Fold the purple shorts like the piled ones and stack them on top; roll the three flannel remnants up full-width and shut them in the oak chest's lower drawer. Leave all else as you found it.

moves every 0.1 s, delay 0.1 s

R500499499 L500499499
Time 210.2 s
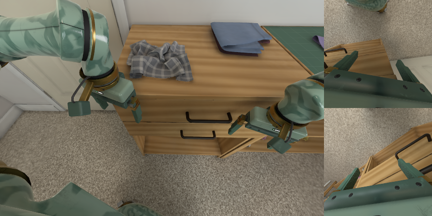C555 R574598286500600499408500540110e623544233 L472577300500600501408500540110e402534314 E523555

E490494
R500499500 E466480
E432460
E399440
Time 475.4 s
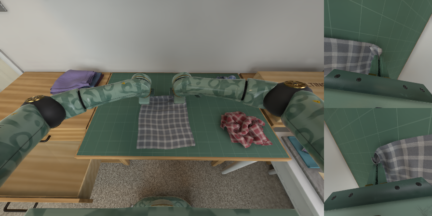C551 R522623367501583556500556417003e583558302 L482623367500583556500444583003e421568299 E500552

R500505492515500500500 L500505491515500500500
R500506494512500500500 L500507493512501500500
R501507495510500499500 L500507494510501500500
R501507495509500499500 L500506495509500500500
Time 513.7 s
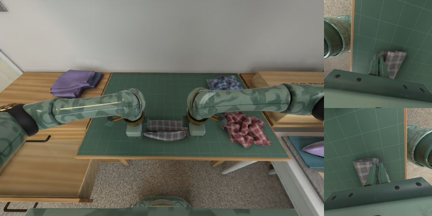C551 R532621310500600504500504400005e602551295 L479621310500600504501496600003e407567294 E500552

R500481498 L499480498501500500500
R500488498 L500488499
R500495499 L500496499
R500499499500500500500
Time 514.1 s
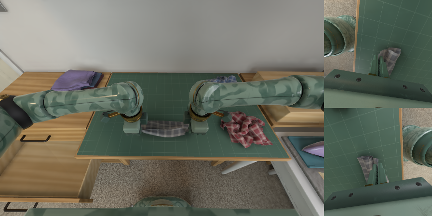C551 R532614309500600505500505400003e603546296 L478613310500600505501495600003e407562296 E500552

R500500500
hold
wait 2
R500498499 L500498499
R500488495501500500500 L500487496501500500500
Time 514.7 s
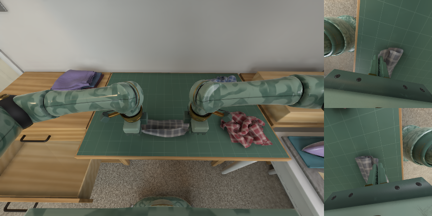C551 R532614309500600505500505400003e603546296 L478613310500600505501495600003e407562296 E500552

R500476492502500500500 L500476493502500500500
R500470490502500500500 L499470491502500501500
R500470490 L499470490501500501500
R500470491501500500500 L500471490501500500500
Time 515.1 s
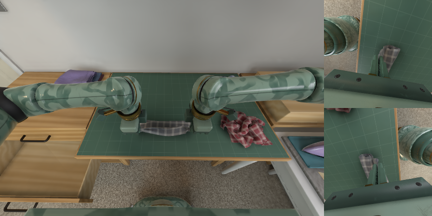C551 R532606307500600507500507400003e604541296 L478605307500600508501492600003e406555298 E500552

R501470491502500500500 L500471491502500500500e500478504
R501470490502500499500 L499470491502500500500e500477503
R500470490502500499500 L499469490502500500500e501474503
R500470490502500500500 L499470490e501473502
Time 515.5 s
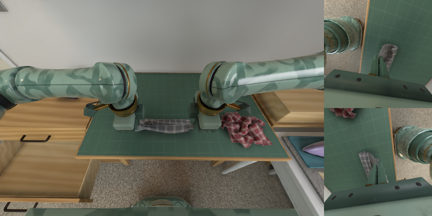C551 R532593303500600510499510400003e605531295 L478593304500599510501490599003e406545299 E500552

R500470491502500500500 L500471491501500501500
R501470491 L500470491502500501500
R500471490501500500500 L499470490502500500500
R500472488502500500500 L499472489502500500500
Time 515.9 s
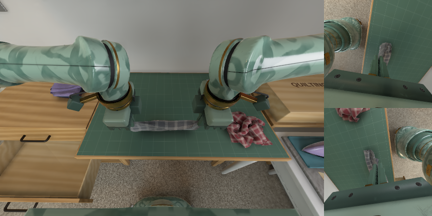C551 R532580299500599513499513401003e605520293 L478580300500599513501487599003e407533300 E500552

R500473487 L500473488502500500500
R501473487502500500500 L500473487
R500473486502500500500 L500473487501500500500e502475495
R500473486502500499500 L499474487502500500500e502476495
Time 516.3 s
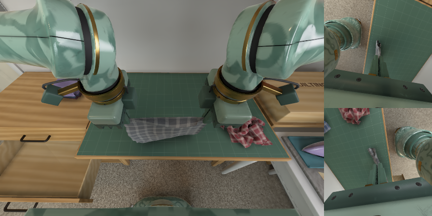C551 R532569294500599515499515401003e605511289 L478568295500599516501484599003e407521298 E500552

R500473487502500499500 L499474487502500501500e503475493
R500473487 L500473487502500500500e503475492
R501474486502500500500 L500473487502500500500
R500473487 L500473487502500500500
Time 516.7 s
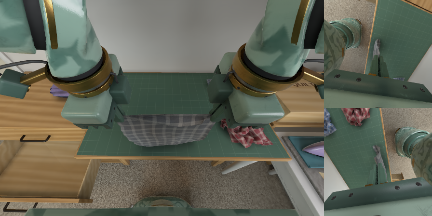C551 R532557289500598518499518402003e605501284 L478557289500598519501481598003e408511295 E500552

R500474486502500500500 L500474486
R500473487502500500500 L500473487502500500500
R500475488 L500475488
R500484491 L500484492
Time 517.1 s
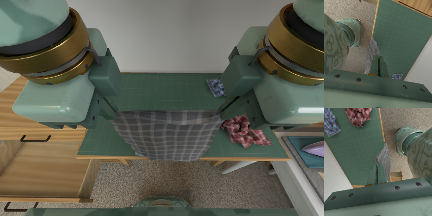C551 R532547284500598522499522402003e605493278 L478546284501598521501479598003e408500290 E500552

hold
hold
hold
R500500500501500500500 L499500499501500501500
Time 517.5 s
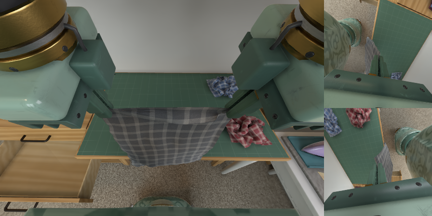C551 R532543281500598522499522402003e605490275 L478542282501598522501478598003e408497288 E500552

hold
hold
hold
hold
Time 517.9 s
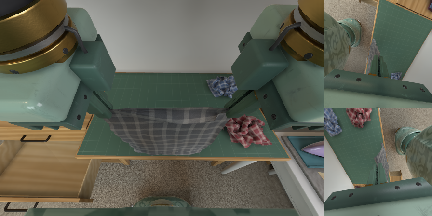C551 R532543282500597522499522403003e605490276 L478542282500597522501478597003e408497288 E500552

hold
hold
hold
hold
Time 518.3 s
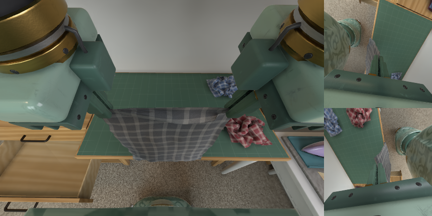C551 R532543282500597522499522403003e605490276 L478542282500597522501478597003e408497288 E500552

hold
hold
hold
hold
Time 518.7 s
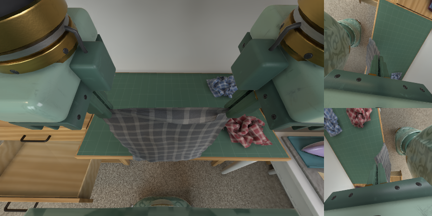C551 R532543282500597522499522403003e605490276 L478542282500597522501478597003e408497288 E500552

hold
hold
hold
hold
